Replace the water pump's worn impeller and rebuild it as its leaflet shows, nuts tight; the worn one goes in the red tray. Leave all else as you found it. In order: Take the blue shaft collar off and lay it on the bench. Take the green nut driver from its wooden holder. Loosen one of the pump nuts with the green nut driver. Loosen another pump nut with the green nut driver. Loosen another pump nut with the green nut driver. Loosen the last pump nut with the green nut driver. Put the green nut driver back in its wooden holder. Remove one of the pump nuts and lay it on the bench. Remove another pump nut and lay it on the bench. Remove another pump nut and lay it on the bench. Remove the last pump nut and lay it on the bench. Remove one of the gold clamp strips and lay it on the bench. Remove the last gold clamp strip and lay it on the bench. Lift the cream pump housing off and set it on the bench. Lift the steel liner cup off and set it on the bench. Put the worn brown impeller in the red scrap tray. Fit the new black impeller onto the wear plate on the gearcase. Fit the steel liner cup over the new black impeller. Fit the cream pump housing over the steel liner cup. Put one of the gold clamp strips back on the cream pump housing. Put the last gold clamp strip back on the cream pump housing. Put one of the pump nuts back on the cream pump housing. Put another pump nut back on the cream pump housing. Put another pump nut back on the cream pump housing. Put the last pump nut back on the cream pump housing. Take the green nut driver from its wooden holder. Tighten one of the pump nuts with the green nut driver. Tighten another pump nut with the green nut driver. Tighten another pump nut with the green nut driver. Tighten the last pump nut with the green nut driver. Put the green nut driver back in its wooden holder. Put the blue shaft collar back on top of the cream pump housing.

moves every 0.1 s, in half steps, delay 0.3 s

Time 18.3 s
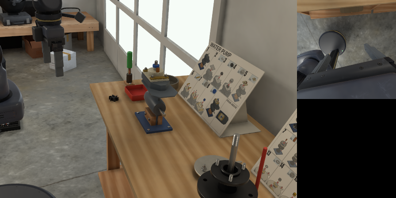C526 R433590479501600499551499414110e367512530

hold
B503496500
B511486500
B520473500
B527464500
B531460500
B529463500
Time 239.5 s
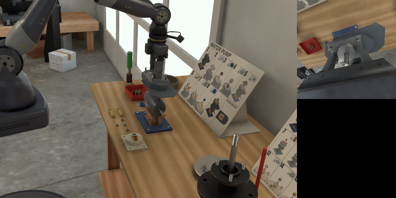C526 R510622559500600500531500405066e434530543

R488472490
R477472479
R455488458
R440516436500500500510
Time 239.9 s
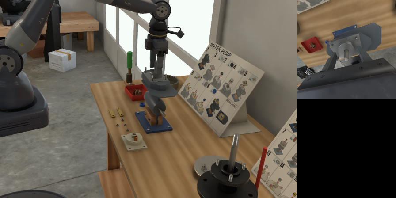C526 R510617559500600500531500405066e433529543

R436544425
R443564422
R456578422
R466584424
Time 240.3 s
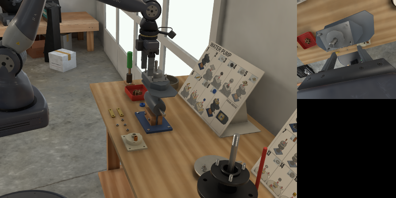C526 R500618549500600500531500405072e425523539

R477594429
R488598433
R497600440
R504596449
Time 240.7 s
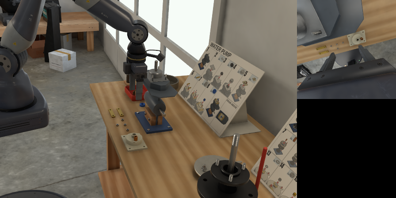C526 R492635532500600501531500405076e425523532

R507580465
R507558481
R503530491
hold
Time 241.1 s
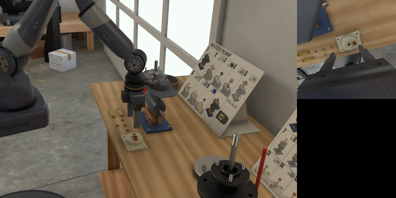C526 R491657520500600500531501405076e437531526

hold
hold
R500512500
R502526500
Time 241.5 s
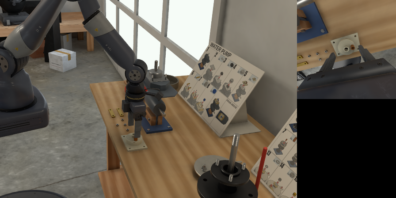C526 R492663518500600500531500405076e442536524

R500534500
R498534500
R500528500
R500522500
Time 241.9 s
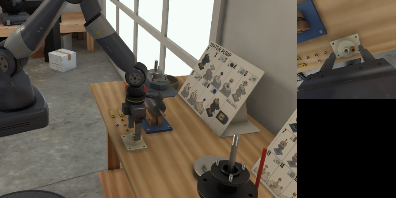C526 R493666518500600500531500405076e443538524

R498514500
R498508500500500500460
R498502500500500500460
R500500500500500500460
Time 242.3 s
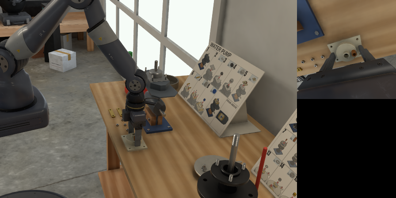C526 R493672518500600500531500405076e447542523

R498500500500500500460
R498500500500500498490
R498500500500500498490
R500500500500500500490
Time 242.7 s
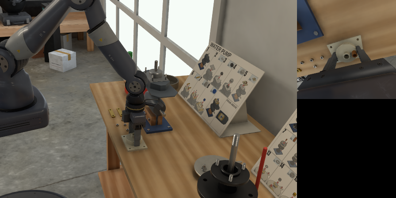C526 R493673518500600500531500405062e448542523

R500500500
hold
hold
hold
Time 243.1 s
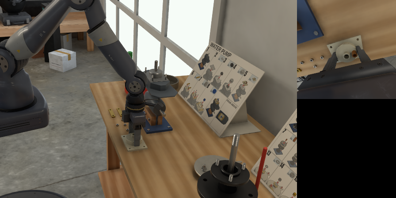C526 R493673518500600500531500405061e448542523

hold
R498490500
R498476500
R498454500
R498432500
R497406505
R494386511
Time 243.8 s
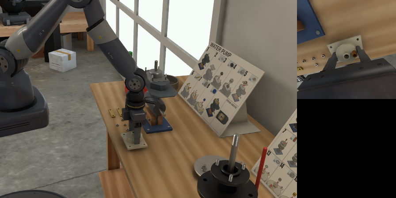C526 R492670518500600500531500405061e446541524

R493376519
R492374526
R496376537
R499380547
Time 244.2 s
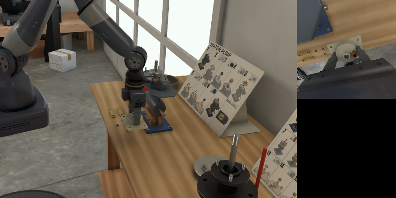C526 R492649520500600500531500405061e435530525

R507388560
R517396570
R531408582
R544422588
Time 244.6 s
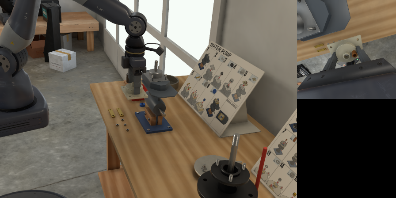C526 R491622529501600500531500405061e420520530

R560446590
R570470584
R560496564
R543514540
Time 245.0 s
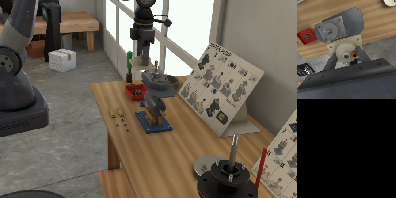C526 R499603547500600500531500405061e417519536

R521514517
R507506505
hold
hold
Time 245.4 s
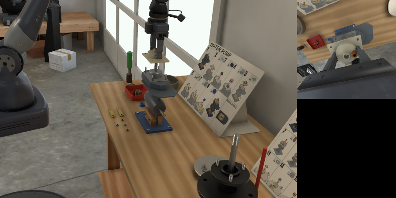C526 R510603559500600500531500405061e429526542

R498502498
R498506498
R498516498
R498526498
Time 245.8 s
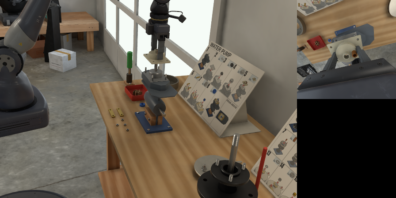C526 R511604560500600500531500405061e430526542

R498532498
R498532498
R500534498
R498534498
